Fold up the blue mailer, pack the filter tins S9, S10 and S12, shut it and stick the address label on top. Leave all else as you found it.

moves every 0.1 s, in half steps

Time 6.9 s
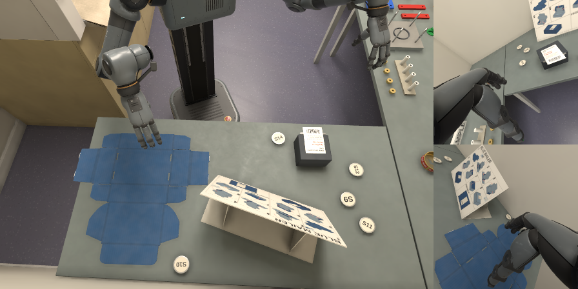C565 R445686353500600499534499406096t517487622i529606624m506607625r482607621e394700426 L635689428500600500467499594096t517513622i529394624m506393625r482393621e587692509

hold
B501500496
B503500487
B506500473
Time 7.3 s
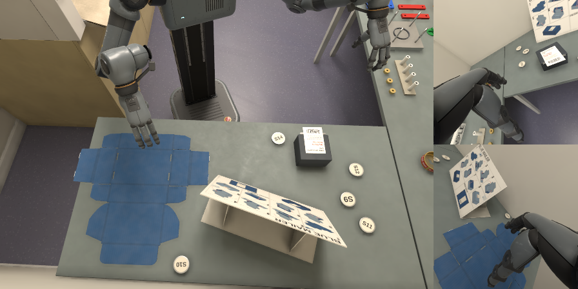C565 R442686353500600499532499405096t517487622i529606624m506607625r482607621e394700426 L634689424500600500469500595096t517513622i529394624m506393625r482393621e587692507

R497502498 L498500496 B510500460
L497500493 B513499448
B515499440
R498500499 B516499433
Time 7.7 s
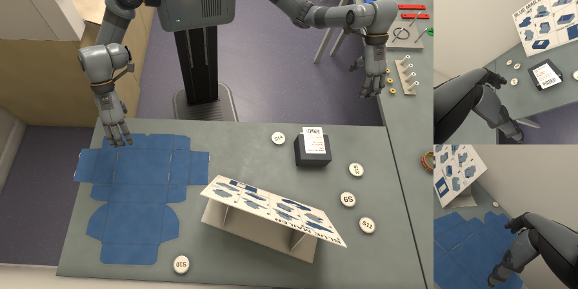C565 R421686354500600499516499401096t517487622i529606623m506607625r482607621e386700434 L621689392500600500485500599096t517513622i529394624m506393625r482393621e589692485

B518499429
B519499425
R497500501 L498500499 B519499424
L497500498 B518499426
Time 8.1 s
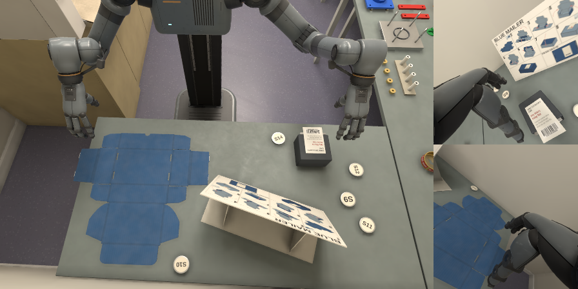C565 R392686362500600499493499400096t517487622i529606623m506607625r482607621e377700448 L596689354500600501507499600096t517513622i529394624m506393625r482393621e586692452

B517499430
B516499437
R502498501 B514499445
R503500499 L503500502 B511499456
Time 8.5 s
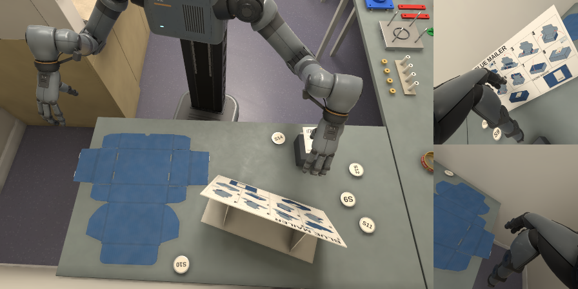C565 R370686373500600499475499403096t517487622i529606623m506607625r482607621e371700461 L569689327500600501526499597096t517513622i529394623m506393625r482393621e577692424

R503500499 B508499467
B505499480
L503498502
R503498499 L505498503
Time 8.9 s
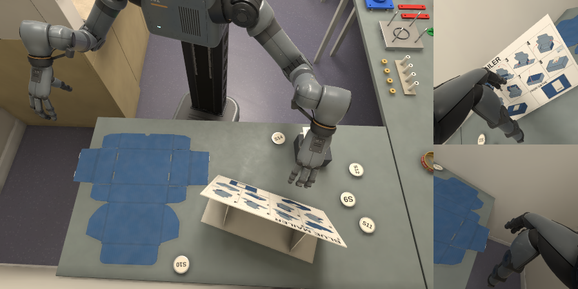C565 R365686377500600499470499405096t517487622i529606623m506607625r482607621e370700466 L561689321500600501531499595096t517513622i529394623m506393625r482393621e573692415

hold
hold
hold
hold
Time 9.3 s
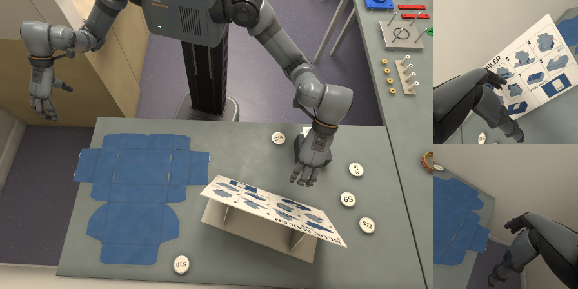C565 R365686377499600499470499405096t517487622i529606623m506607625r482607621e370700466 L562689322500600500530499595096t517513622i529394623m506393625r482393621e573692415

hold
hold
R503510454506492499500t500502501i500498501m500497500r500497500 L456500503502496501500t500498501i500502501m500503500r500503500 B500500500
R504522408508482498500t500508502i499492501m500492500r501492500 L410502507503494499500t500492502i499508501m500508500r501508500
R503534391511480498500t500511501i499489501m500488500r501488500 L391504504504494498500t500489501i499511501m500512500r501512500
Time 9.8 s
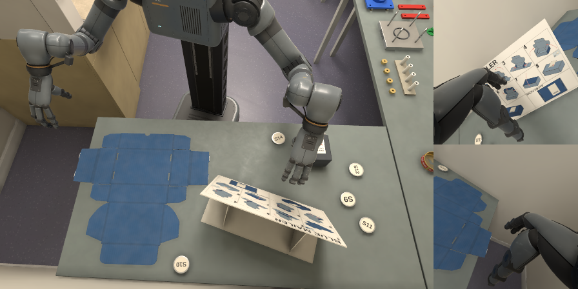C565 R366688367500600503476503403096t517490623i529602625m506604625r482603621e368697458 L553689323500600501528499596096t517510623i529398625m506397625r482397621e572693415

R504542396510482499500t500511501i499489500m500488500r501489500 L391506504504494500500t500489501i499511500m500512500r501512500
R507550403508482498500t500512500i499489500m500488500r501488500 L396506507504492500500t500488500i499511500m500512500r501512500
R507558410506484499500t500512500i499488500m500488500r501488500 L398508509503492499500t500488500i499512500m500512500r501512500
R505570418506486499500t500512500i499488500m500488500r501488500 L396510507503494499500t500489500i499512500m500512500r501512500
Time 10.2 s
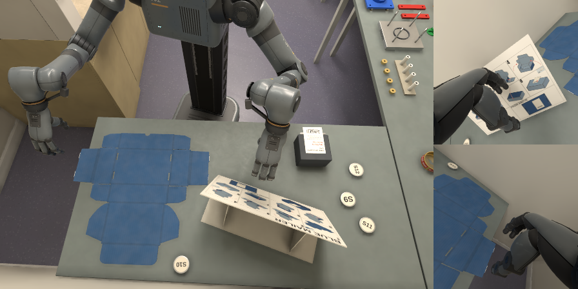C565 R367698346500599511489511401066t517505624i527587625m506588625r484587621e368692443 L530690324501600504522496597065t517495624i527413625m506412625r484413621e567695409

R503580424504488498500t500511500i499488500m500488500r501488500 L394512506504494500500t500489500i499512500m500512500r501512500
R501590434503492499500t500510500i499488500m500488500r501488500 L397516506504492500500t500490500i499512500m500512500r501512500
R503594447502494501500t500509500i500495500m500490500r501493500 L398518504503492499500t500491500i500505500m500507500r500505500
R502586463t500508500i499495500m500495500r500495500 L400520505503492499500t500492500i499505500m500505500r500505500
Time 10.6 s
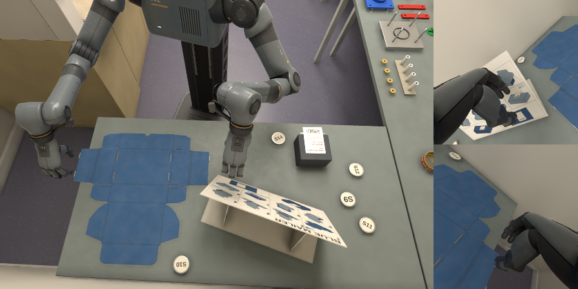C565 R367717331501599515496515401039t517518624i526573625m506573625r485573621e373690434 L507694325502600507516492598039t517482624i526427625m506426625r485426621e560695400

R501578477t500501500m500499500r500497500 L400524505503492502500t500499500m500501500r500503500
R500574486t500508498i499491499m500496499 L400528505504492500500t500492498i499509499m500505499r500503500
R501570491t500500499i500499500m500499500 L399532502504492500500t500498500i500502500m500502500
R500542496t500509498i500496499m500497499 L407538491504492500500t500491498i500504499m500503499
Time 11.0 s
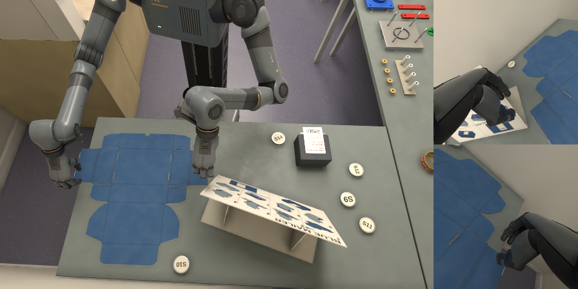C565 R367733327500599514496514401027t517525623i525567624m506569624r485571621e377692432 L484700326501599511510489599027t517475623i525433624m506430624r485429621e547696392

R500514500t500499501i500503500m500501500 L415542477503494499500t500501500i500497500m500499500
L427548458502494501500
L438556442502494501500t500504501m500499501
L454566435502496501500
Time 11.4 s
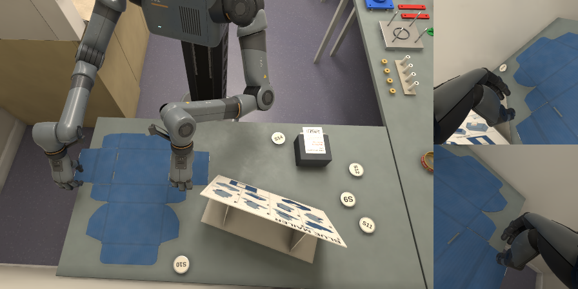C565 R367735327500599514496514401029t517524624i526570624m506570624r485570621e377693433 L467711317501599513505487599029t517476623i526430624m506430624r485429621e534695386

L468574439
L485574457499498502500
L498570473
R502498501 L502568485
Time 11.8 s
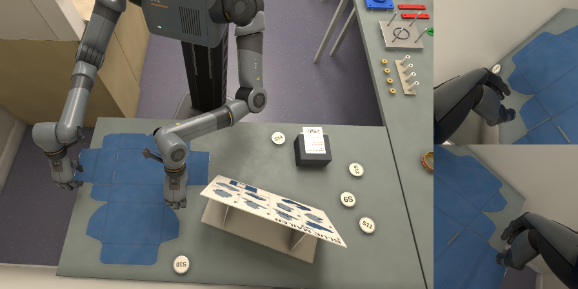C565 R367735327500599514496514401030t517524624i526570624m506570624r485570621e377693433 L462726307501599514503486599030t517477623i526430624m506430625r485429621e528695384

L503564492
L503540495
L501514498
hold
